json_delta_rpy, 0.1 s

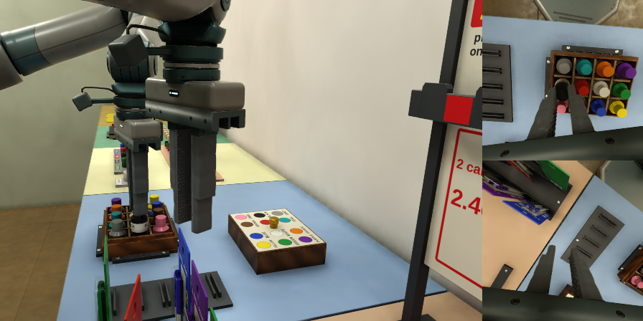R 525 -271 168, 0 0 -100, -50 87 0, 26. L 453 -25 92, 0 0 -100, -30 95 0, 19. Base. Camera 476 -702 353, 24 94 -25, 97 -24 3

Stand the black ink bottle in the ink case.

{"left": {"position": {"x": -0.2, "y": -0.3, "z": -6.9}, "grip": 0.00}}
